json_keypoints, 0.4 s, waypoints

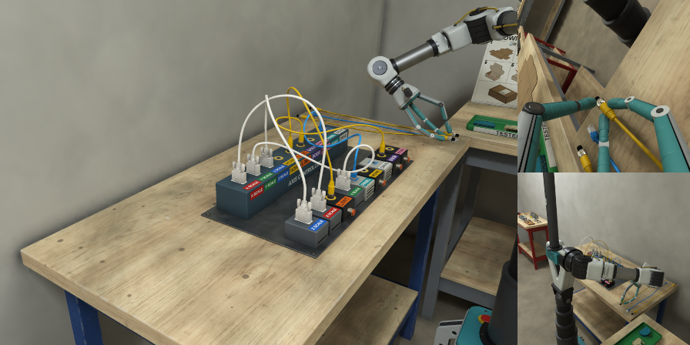R 343 -237 37, -80 -2 -61, 60 2 -80, 17, tips 0 -19 200, 11 6 202, -12 7 202. Base. Camera 40 1240 532, 51 -75 -41, -82 -57 0
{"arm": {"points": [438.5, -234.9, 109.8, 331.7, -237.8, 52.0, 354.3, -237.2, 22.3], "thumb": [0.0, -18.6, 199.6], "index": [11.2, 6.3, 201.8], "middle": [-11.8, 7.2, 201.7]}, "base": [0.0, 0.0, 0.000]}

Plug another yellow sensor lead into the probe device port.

{"arm": {"points": [435.9, -235.0, 133.0, 335.4, -238.2, 66.5, 349.4, -237.9, 49.1], "thumb": [0.0, -18.8, 199.6], "index": [1.7, 5.5, 199.2], "middle": [-2.4, 6.5, 199.2]}, "base": [0.0, -0.2, 0.000]}
